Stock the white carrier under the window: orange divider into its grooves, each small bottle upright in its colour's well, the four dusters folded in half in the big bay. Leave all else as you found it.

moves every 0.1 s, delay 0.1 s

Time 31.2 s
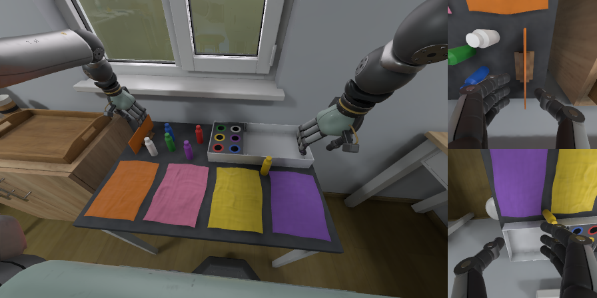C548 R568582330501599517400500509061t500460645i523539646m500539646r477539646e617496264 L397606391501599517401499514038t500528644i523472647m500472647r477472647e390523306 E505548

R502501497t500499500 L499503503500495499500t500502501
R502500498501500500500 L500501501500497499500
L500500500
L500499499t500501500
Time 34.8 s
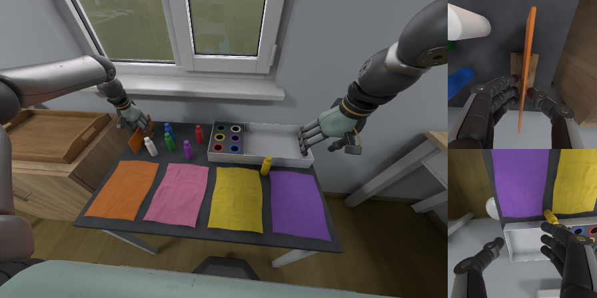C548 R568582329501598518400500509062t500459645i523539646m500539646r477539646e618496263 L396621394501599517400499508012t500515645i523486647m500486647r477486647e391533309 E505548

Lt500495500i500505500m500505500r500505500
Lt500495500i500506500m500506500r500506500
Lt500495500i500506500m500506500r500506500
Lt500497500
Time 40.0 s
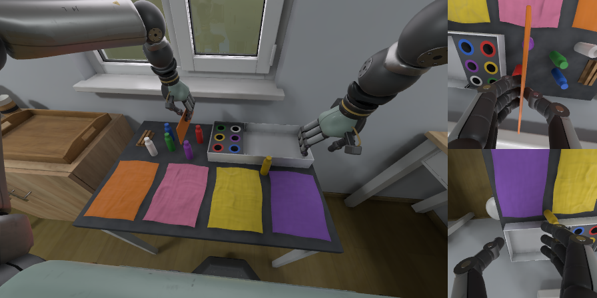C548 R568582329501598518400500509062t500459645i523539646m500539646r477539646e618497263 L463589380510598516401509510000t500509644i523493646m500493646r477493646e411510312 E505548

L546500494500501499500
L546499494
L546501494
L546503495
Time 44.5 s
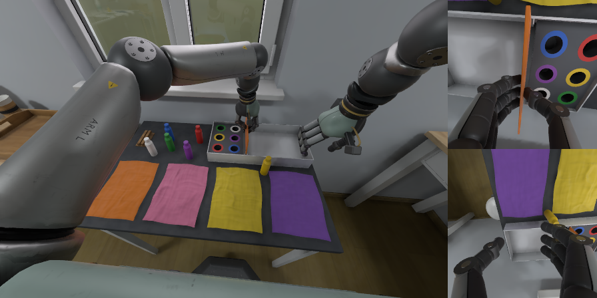C548 R568582329501598518400499509062t500459645i523539646m500539646r477539646e618496263 L522608385511598516401510509000t500508644i523493646m500493646r477493646e462526321 E505548

L499505498
L499505499500500500500
L499506499
L498506499
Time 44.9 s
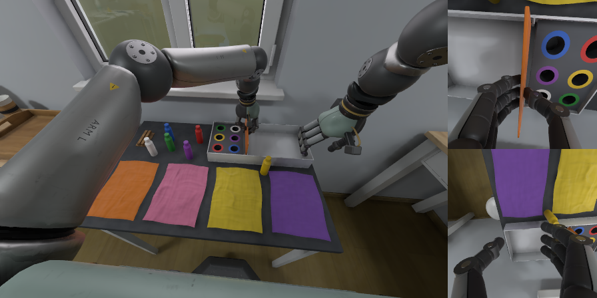C548 R568582329501598518400499509062t500459645i523539646m500539646r477539646e618496263 L522610385511598517401510509000t500508644i523493647m500493646r477493646e462527321 E505548

L498505499
L499505499
L499506499t500478488i500514493m500514494r500512495
L498506499
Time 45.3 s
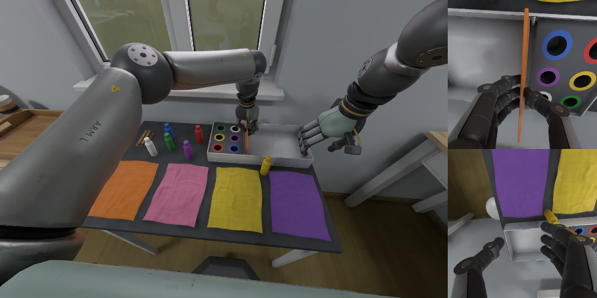C548 R568582329501598518400499509062t500459645i523539646m500539646r477539646e618496263 L522612385511598517401510509000t500508644i523492647m500493646r477493645e462528322 E505548

L498506499
R499499499 L498506499
L498506499
L498506499
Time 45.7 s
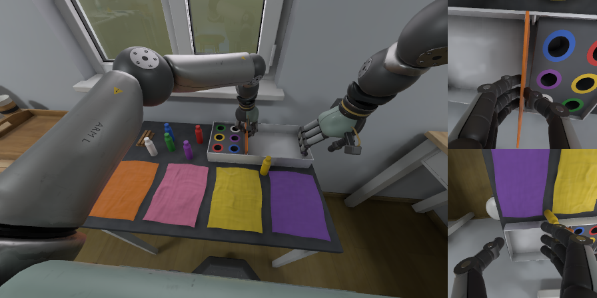C548 R568582329501598518400499509062t500459645i523539646m500539646r477539646e618496263 L522614385511598517401510509000t500508644i523492647m500493646r477493645e462529322 E505548

L498506498
L499499499
L499499499499500500500
hold
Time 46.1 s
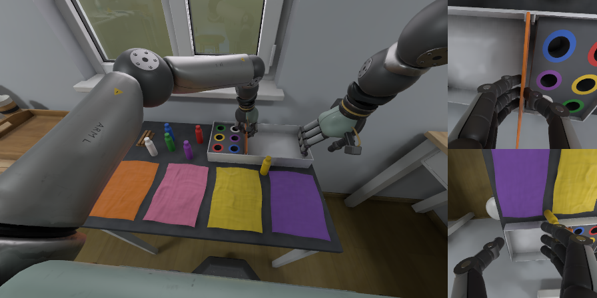C548 R568582329501598518400499509062t500459645i523539646m500539646r477539646e618497263 L522614385511598517401510509000t500508644i523492647m500493646r477493646e462529322 E505548

hold
hold
hold
L498499498t500475485i500517491m500516492r500514494
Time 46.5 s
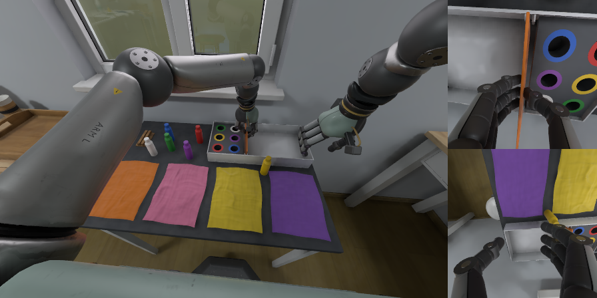C548 R568582329501598518400499509062t500459645i523539646m500539646r477539646e618496263 L522615385511598517401510509000t500508644i523492647m500493646r477493646e462529322 E505548

L498498499498500500500m500517492r500515494
L499496500
L499494500498500500500t500474484
L499494500497500501500
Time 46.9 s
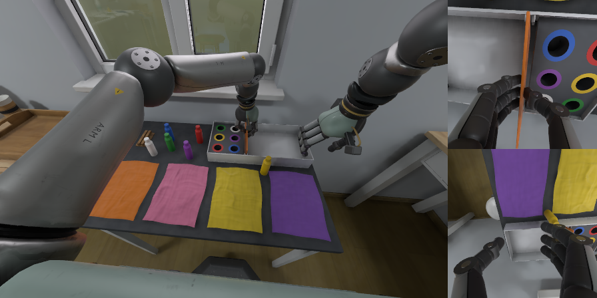C548 R568582329501598518400499509062t500459645i523539646m500539646r477539646e618496263 L522613385512598516401510509000t500508644i523493646m500493646r477493646e463529322 E505548

L499494501496500501500
L499494501495500500500
L498493501495500500500
L498494501496501501500
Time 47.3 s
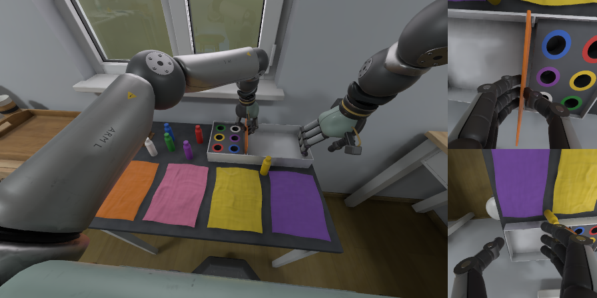C548 R568582329501598518400499509062t500459645i523539646m500539646r477539646e618496263 L522611386511599509401510509000t500508644i523493646m500493646r477493646e470530319 E505548

L499494501496501500500
L499494500496500500500
L499493501496500500500
L500493501496500500500
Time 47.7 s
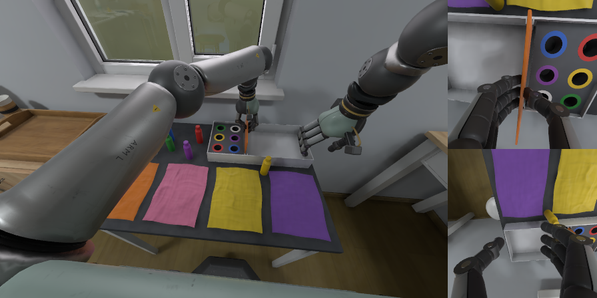C548 R568582329501598518400500509062t500459645i523539646m500539646r477539646e618496263 L522609387510599502401510508000t500508644i523493646m500493646r477493647e479534316 E505548

L500493500497501501500
L498495498498501501500e501496499
L497496497498500500500e491487503
L497497496e491489503
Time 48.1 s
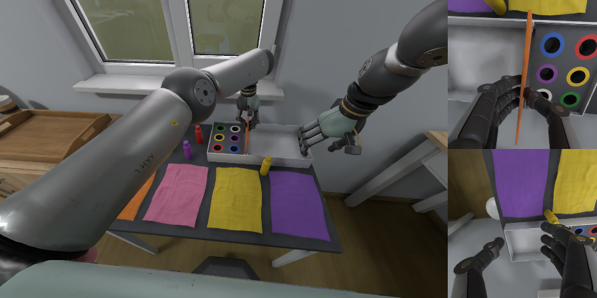C548 R568582329501598518400499509062t500459645i523539646m500539646r477539646e618496263 L522607388509600498401510509000t500508644i523493646m500493646r477493647e481532315 E505548

L498499495499500499500i500516492m500517491r500516492e495495501
L499500495499500499500e498500501
L499501494499500500500e500501500
L498501494499500500500e500501500
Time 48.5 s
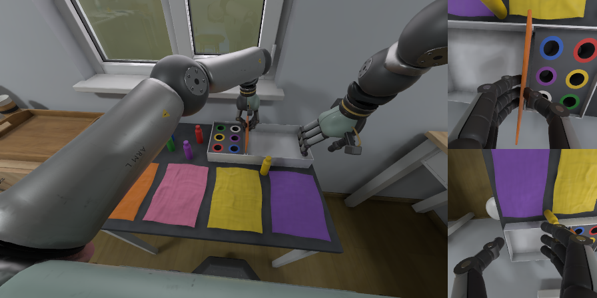C548 R568582329501598518400499509062t500459645i523539646m500539646r477539646e618496263 L522607386510599497401510509000t500508644i523493646m500493646r477493647e479530315 E505548

Le500501500
hold
L498499498
hold
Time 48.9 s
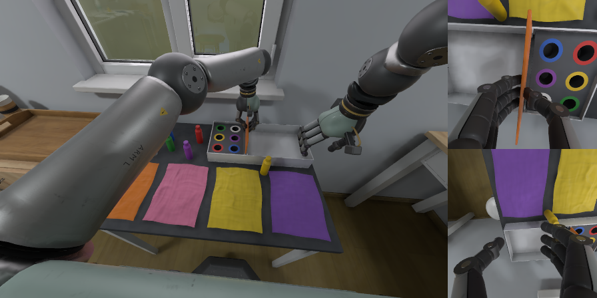C548 R568582329501598518400499509062t500459645i523539646m500539646r477539646e618496263 L522607385510599496401510509000t500508644i523493646m500493646r477493647e478529315 E505548

hold
L498499498
L497499497501499499500
L497499497501499498500
L497499497501499498500
hold
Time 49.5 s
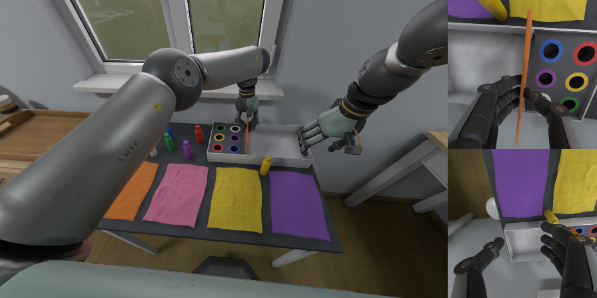C548 R568582329501598518400499509062t500459645i523539646m500539646r477539646e618496263 L522607385512599497401512508000t500508644i523493646m500493646r477493647e475527317 E505548

L498500497501499499500
L498501497
L498501497501500499500
L499502496501500499500
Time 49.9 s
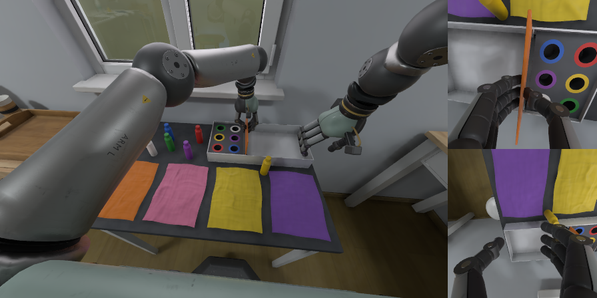C548 R568582329501598518400499509062t500459645i523539646m500539646r477539646e618496263 L522608385513599498401513507000t500508644i523493646m500493646r477493647e472526317 E505548

L498501497
hold
hold
hold
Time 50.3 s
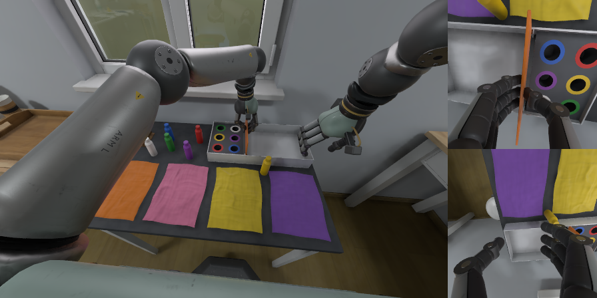C548 R568582329501598518400499509062t500459645i523539646m500539646r477539646e618496263 L522608384514599499401514507000t500508644i523493646m500493646r477493647e471526318 E505548

hold
L499500498t500475485r500517491
hold
L499500498500501500500
L500500498
L500501498500501501500
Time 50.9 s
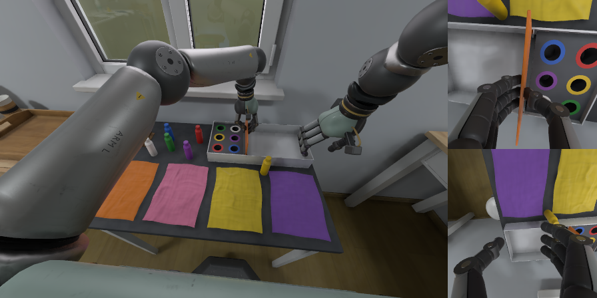C548 R568582329501598518400499509062t500459645i523539646m500539646r477539646e618496263 L522609384514599499401514508000t500508644i523493646m500493646r477493646e471526318 E505548

L499501498
L499501498
L499502498499500500500
L499502499
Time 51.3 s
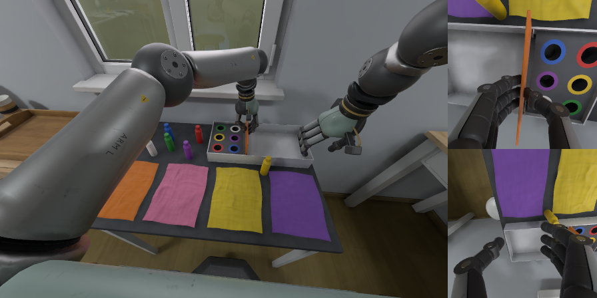C548 R568582329501598518400499509062t500459645i523539646m500539646r477539646e618496263 L522609384512599499401513508000t500508644i523493646m500493646r477493646e473527317 E505548

L499502499
L499502498
L499502498499500500500
L498502499
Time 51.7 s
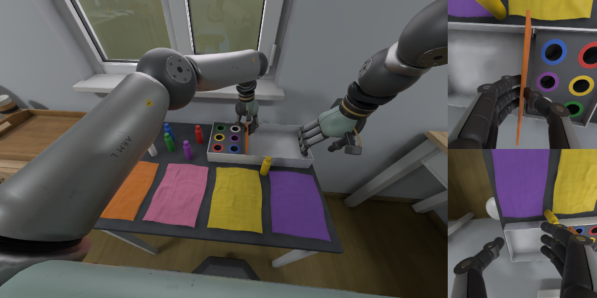C548 R568582329501598518400499509062t500459645i523539646m500539646r477539646e618496263 L522611384512599498401512508000t500508644i523493646m500493646r477493646e474529317 E505548

L499502498
L498502498
L498501498
L498501498
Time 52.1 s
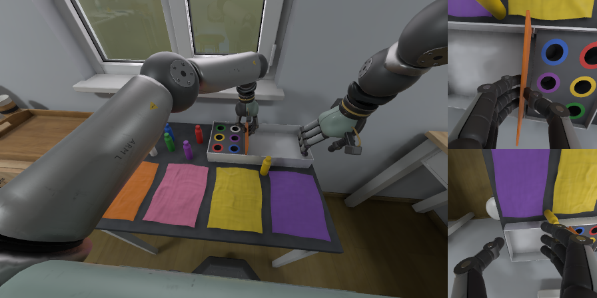C548 R568582329501598518400499509062t500459645i523539646m500539646r477539646e618496263 L522612384512599497401512508000t500508644i523493646m500493646r477493646e474530317 E505548

hold
hold
hold
L499499498
L499500498499500500500
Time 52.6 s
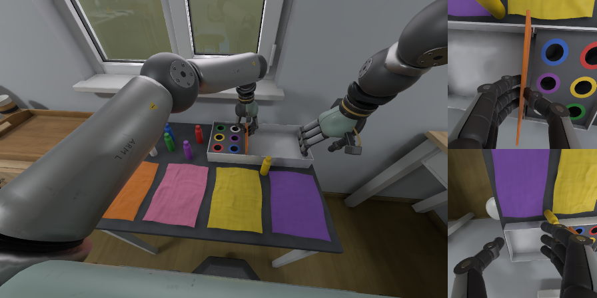C548 R568582329501598518400499509062t500459645i523539646m500539646r477539646e618496263 L522612384512599497401512508000t500508644i523493646m500493646r477493646e474530317 E505548

L499502499
L499504499
L498504499499500499500
L498504499
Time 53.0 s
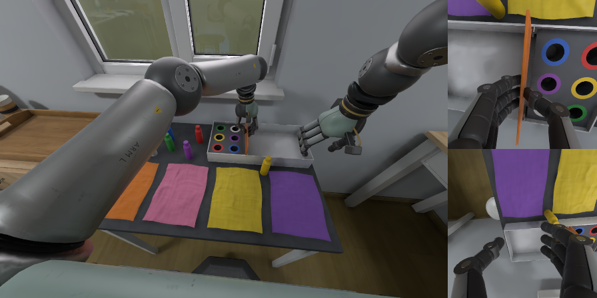C548 R568582329501598518400499509062t500459645i523539646m500539646r477539646e618496263 L522614385512599496401512508000t500508644i523493646m500493646r477493646e476532317 E505548

L498505499
L499505499
L499504499
L499504498
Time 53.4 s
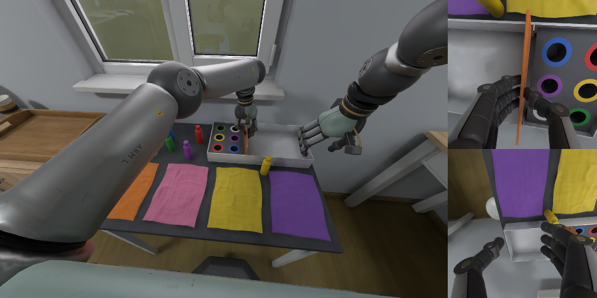C548 R568582329501598518400499509062t500459645i523539646m500539646r477539646e618496263 L522616385513599495401513508000t500508644i523493646m500493646r477493646e476534318 E505548

L498504498
L498504498
L498505498499500500500
L499505498
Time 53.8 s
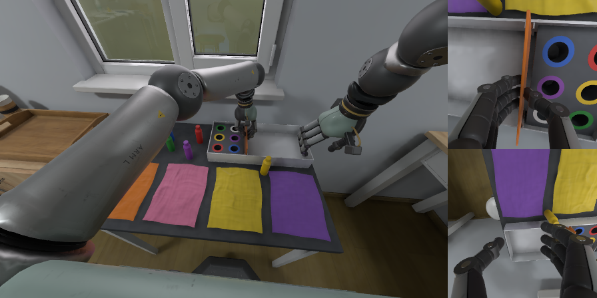C548 R568582329501598518400499509062t500459645i523539646m500539646r477539646e618496263 L522619385513599495401513508000t500508644i523493646m500493646r477493646e476536318 E505548

L499504498
L498504499
L498504499
L499504498
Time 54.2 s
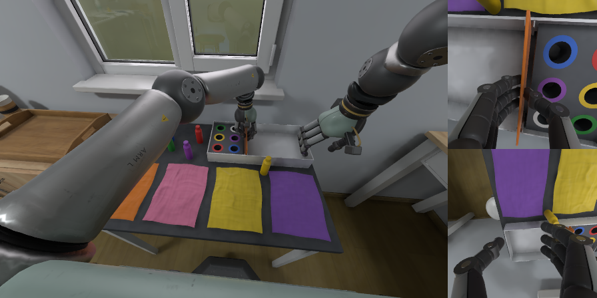C548 R568582329501598518400499509062t500459645i523539646m500539646r477539646e618496263 L522621385512599494401513508000t500508644i523493646m500493646r477493646e477537318 E505548

L499503498
L498503498
hold
L498504498
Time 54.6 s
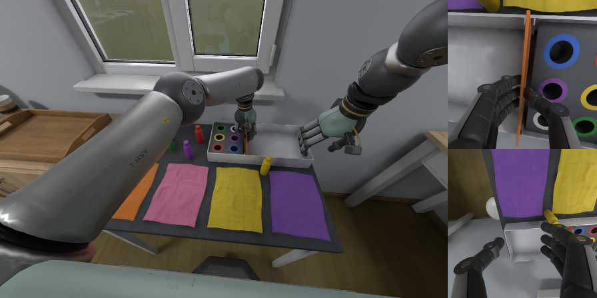C548 R568582329501598518400499509062t500459645i523539646m500539646r477539646e618497263 L522622386513599495401513508000t500508644i523493646m500493646r477493646e477538318 E505548

hold
L499499499
hold
hold
hold
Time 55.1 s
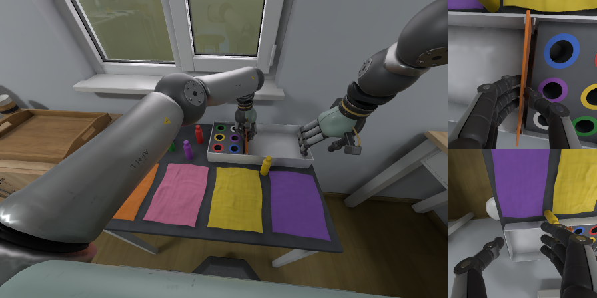C548 R568582329501598518400499509062t500459645i523539646m500539646r477539646e618496263 L522622386512599494401513508000t500508644i523493646m500493646r477493646e477538318 E505548

hold
hold
L498500497t500484492i500510496m500511495r500510495
Lt500497499i500502499m500502499r500502499
Lt500501500i500499500m500499500r500499500
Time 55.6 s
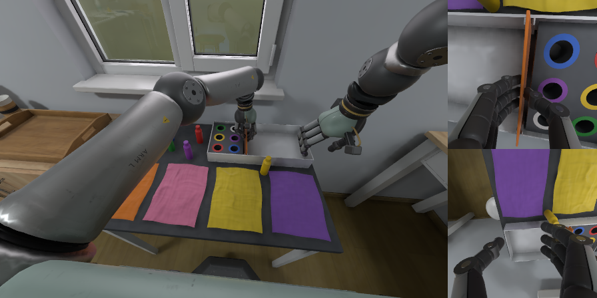C548 R568582329501598518400499509062t500459645i523539646m500539646r477539646e618496263 L522622385513599495401513508000t500509644i523492647m500492647r477492646e477538318 E505548

hold
Lt500501500
Li500499500m500499500r500499500
Lt500504500i500496500m500496500r500496500
Lt500509500i500490500m500490500r500490500
Lt500512500m500490500r500490500
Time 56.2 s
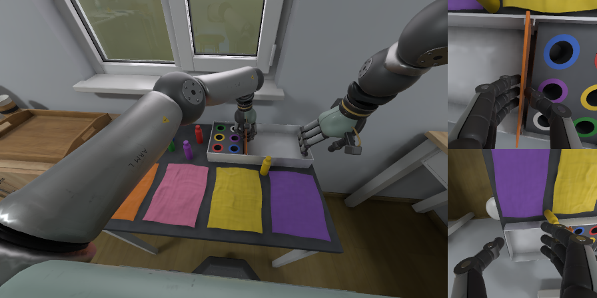C548 R568582329501598518400499509062t500459645i523539646m500539646r477539646e618496263 L522622385512599494401513508007t500513644i523488647m500488647r477488646e477538318 E505548

Lt500509500m500493500r500493500
L498499499t500508501
Lt500506501
hold
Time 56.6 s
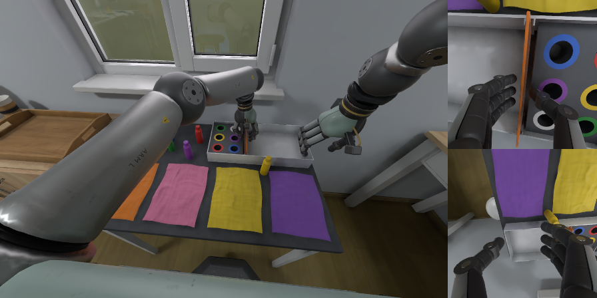C548 R568582329501598518400499509062t500459645i523539646m500539646r477539646e618496263 L522622385512599494401513508023t500522644i523481647m500481647r477481646e477538318 E505548

Lt500504501
hold
Lt500503502
hold
L498499498
L498497498
L498492499t500502501
L498485499t500499500
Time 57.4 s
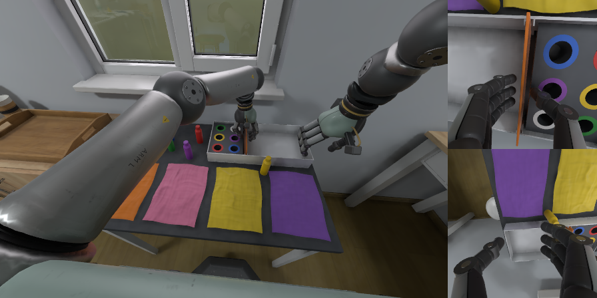C548 R568582329501598518400499509062t500459645i523539646m500539646r477539646e618496263 L522621385512599494401513508025t500524646i523481647m500481647r477481647e477537318 E505548

L496479498t500497499
L492475496501500500500
L484474495502500501500t500500499i500497500m500497500r500497500
L473475492505500503500
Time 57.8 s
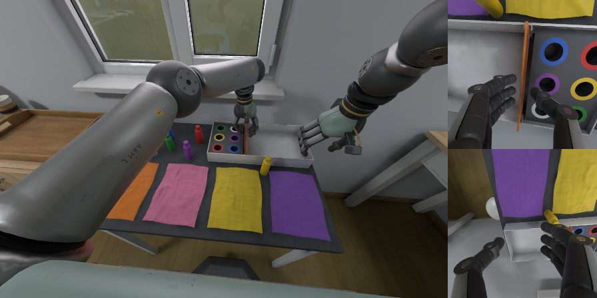C548 R568582329501598518400499509062t500459645i523539646m500539646r477539646e618496263 L520612385512599495401513508023t500522645i523481647m500481647r477481647e472528318 E505548

L464475490507500505500t500502500
L460475488508500505500t500503500i500497500m500497500r500497500
L459477488509500505500e455466495
L458480488508500505500t500504500i500496500m500496500r500496500e458471492
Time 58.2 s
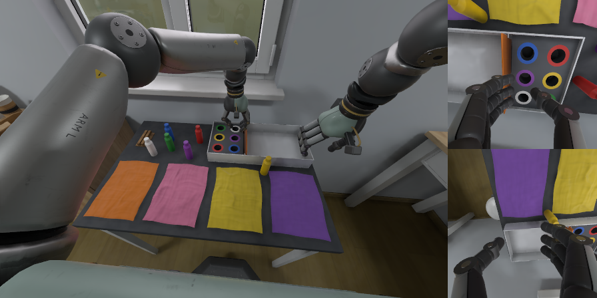C548 R568582329501598518400499509062t500459645i523539646m500539646r477539646e618496263 L505601381506600507401505509028t500524645i523478647m500478647r477478647e451512318 E505548

L457485489507500504500t500502500i500498500m500498500r500498500e460478491
L456492492506500502500t500503500i500498500m500498500r500497500e457486492
L454497494505500500500i500498500m500498500e455491493
L453500495505500500500t500502500e454495492
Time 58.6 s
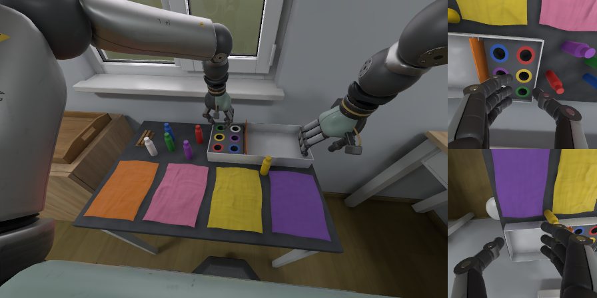C548 R568582329501598518400499509062t500459645i523539646m500539646r477539646e618496263 L487596377502598517400500509034t500527645i523475647m500475647r477475647e431504314 E505548

L452502494505500500500t500502500r500499500e453501491
L454502494505500499500i500499500m500499500r500499500e452508491
L453501494505500499500i500499500m500499500r500499500e452510489
L453501494505500500500e453514488
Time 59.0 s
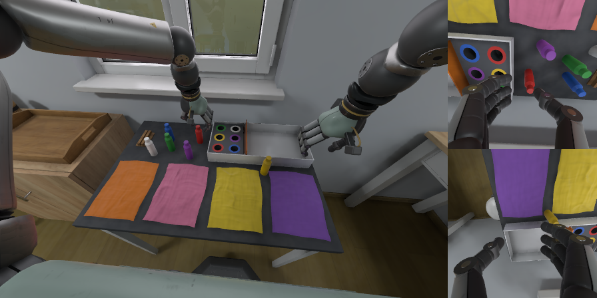C548 R568582329501598518400499509062t500459645i523539646m500539646r477539646e618497263 L467597375503597525400501509037t500528645i523473647m500473647r477473647e409506309 E505548

L453502495505500500500t500501500i500499500m500499500r500499500e455515485
L454505495505500500500
L457507496505500500500
L464509498e470520488
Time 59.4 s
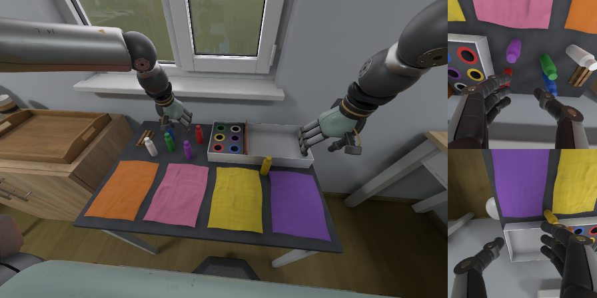C548 R568582329501598518400499509062t500459645i523539646m500539646r477539646e618497263 L447599373504594533400501509039t500529645i523473647m500473647r477473647e391512301 E505548

L470512499e478521493
L477512500
L484509501
L490505500
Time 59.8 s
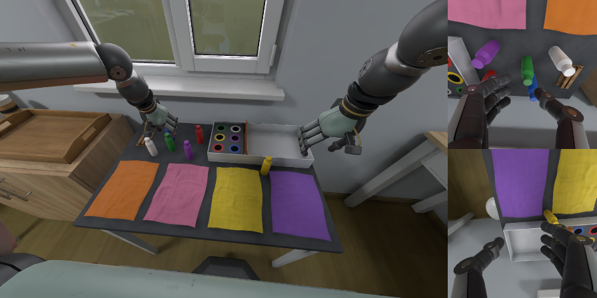C548 R568582329501598518400500509062t500459645i523539646m500539646r477539646e619497263 L435604373504594534400501509039t500529645i523472647m500472647r477472647e383519298 E505548

L495502499
hold
L500500499
hold
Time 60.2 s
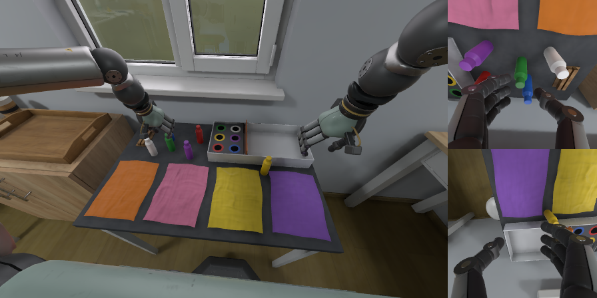C548 R568582329501598518400500509062t500459645i523539646m500539646r477539646e618497263 L433606373504594534400500509039t500529645i523472647m500472647r477472647e382519297 E505548

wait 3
L501499499
L502499499
hold
hold
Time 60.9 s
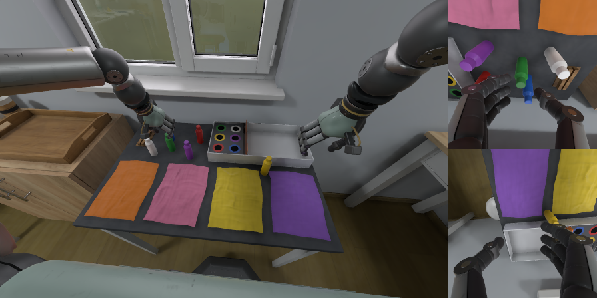C548 R568582329501598518400500509062t500459645i523539646m500539646r477539646e618497263 L434606373504594534400500509039t500529645i523472647m500472647r477472647e382519298 E505548

hold
L500500500
L501502500t500499500i500501500m500501500r500501500
L501506501
L502509502t500498500i500502500m500502500r500502500
L502510503500499500500t500497499
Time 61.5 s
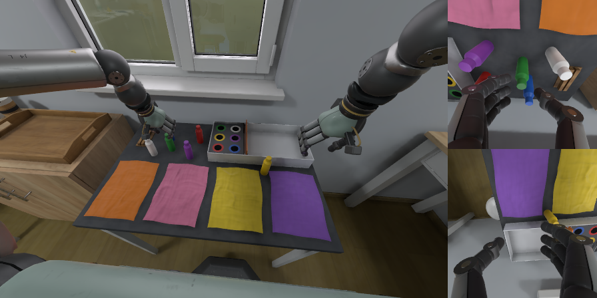C548 R568582329501598518400500509062t500459645i523539646m500539646r477539646e618497263 L434608374504594534400500509038t500529645i523473647m500473647r477473647e383521299 E505548

L502510503t500498500
L502509503t500497500i500502500m500502500r500501500
L502509502t500494499i500503499m500503499r500503499
L502507501t500499500i500501500m500501500r500501500
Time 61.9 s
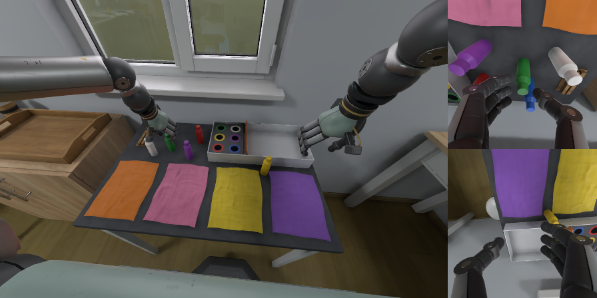C548 R568582329501598518400500509062t500459645i523539646m500539646r477539646e618497263 L435612375503594534400500508034t500526645i523475647m500475647r477475647e385523301 E505548

L501503501
hold
hold
Lt500499500i500502500m500502500r500502500
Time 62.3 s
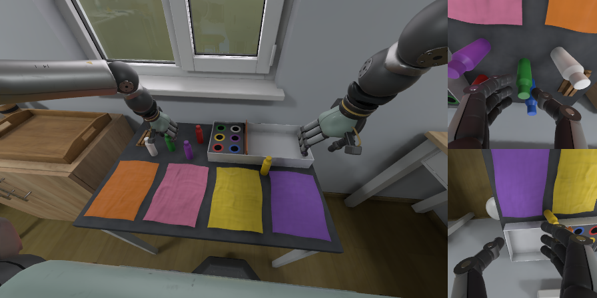C548 R568582329501598518400500509062t500459645i523539646m500539646r477539646e618497263 L435614376503594534400500508032t500525645i523476647m500476647r477476647e385523302 E505548

Lt500495500i500505500m500505500r500505500
Lt500492500i500509500m500509500r500508500
Lt500496500i500505500m500505500
Lt500496500i500505500m500505500r500505500
Lt500496500i500505500m500505500r500505500
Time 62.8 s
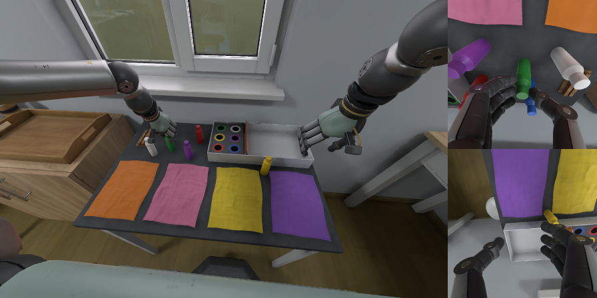C548 R568582329501598518400500509062t500459645i523539646m500539646r477539646e618497263 L435614376503594534400500508020t500520645i523482647m500482647r477483647e385523302 E505548

Li500504500m500504500
Lt500494498i500503499m500504499r500503499
Lt500487494i500505497m500507496r500505497
L500500499t500483492i500507497m500510496r500507497
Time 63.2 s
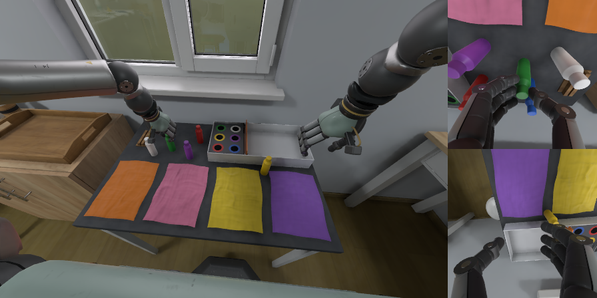C548 R568582329501598518400500509062t500459645i523539646m500539646r477539646e618497263 L435614376503594534400500508016t500517644i523487646m500483647r477487646e385523302 E505548

Lt500486494i500505498r500505498
Lt500486495i500505499m500515495r500505499
Lt500488495m500517494
Lm500518494
